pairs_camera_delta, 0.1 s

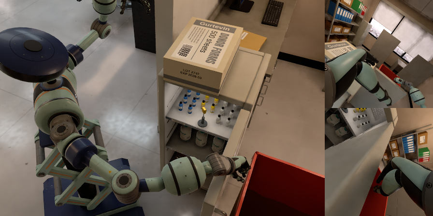R 324 279 1133, 51 76 41, 47 -64 60, 1, tips 15 35 124, 16 59 125, 6 43 74, -10 40 66. L -120 -432 1236, 24 92 -32, -97 19 -15, 96, tips 15 12 123, 21 -106 124, 4 -106 125, -13 -107 122. Camera 2038, -1 -68 -74

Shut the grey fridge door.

R: position x=-40 y=-13 z=+12 rotation rx=+0.0 ry=-1.0 rz=-1.8 grip=+1 thumb thumb_x=+0 thumb_y=+0 thumb_z=+0 index index_x=+0 index_y=+0 index_z=+0 middle middle_x=+0 middle_y=+0 middle_z=+0 ring ring_x=+0 ring_y=+0 ring_z=+0 | L: position x=-1 y=+0 z=+0 rotation rx=+0.0 ry=+0.1 rz=-0.1
